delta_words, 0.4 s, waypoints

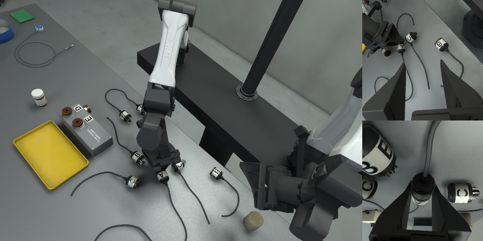R 29 722 362, 24 85 -47, 90 -2 43, 31. L 256 559 302, -53 74 43, 85 49 20, 54. Camera 741, 11 79 61, 99 -13 0

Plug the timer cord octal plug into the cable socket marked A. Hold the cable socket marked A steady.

R left 1 near 4 tipnear 1 close 10 L right 1 up 2 tipaway 0
